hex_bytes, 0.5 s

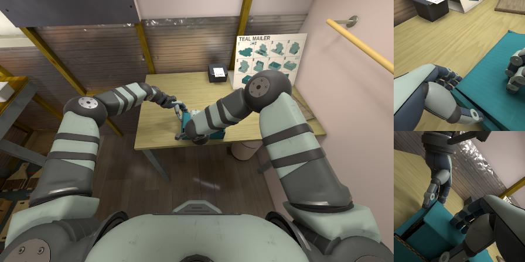R -18 564 417, -8 91 40, -2 -40 92, 53, tips 13 -21 97, 17 43 104, 2 47 104, -11 46 101. L -67 599 470, 45 76 -46, -35 -33 -88, 64, tips 15 0 104, 17 -76 106, 3 -76 105, -11 -77 102. Base. Head 0 58. Camera 1522, 0 85 53, 100 0 0

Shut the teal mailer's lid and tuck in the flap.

7FE7EA8068127FC7FB6647FF8017FD8037F87F67F785582C8008008008008008008008008006447F48027FF800800800800800800800800800800800800800800
